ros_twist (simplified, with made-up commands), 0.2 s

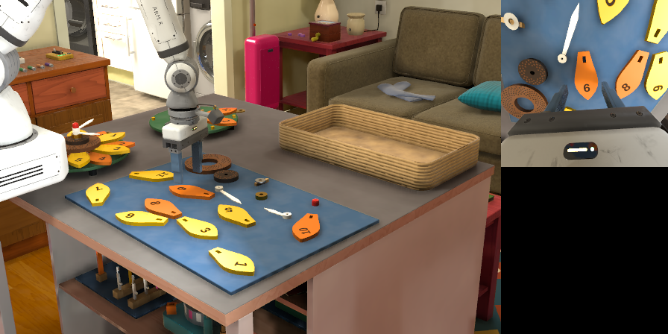R 353 -276 58, 0 0 -100, -97 -24 0, 65. Base. Camera -588 -1378 625, 67 65 -36, 69 -73 -2

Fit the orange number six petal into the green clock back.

twist: {linear: {x: -0.005, y: -0.003, z: -0.017}, angular: {x: -0.03, y: -0.02, z: 0.04}}
gripper: {position: 0.065}
cmd_vel: {linear: {x: 0.000, y: 0.000}, angular: {z: 0.00}}
